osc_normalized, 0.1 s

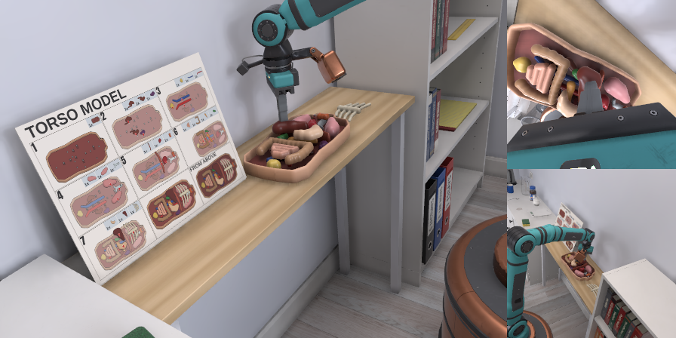R 698 -60 832, 0 0 -100, 42 -91 0, 0. Camera 411 1032 1292, 29 -83 -47, -96 -27 -13

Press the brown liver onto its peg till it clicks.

[0.000, 0.001, 0.000, 0.000, 0.000, 0.000, 0.99]
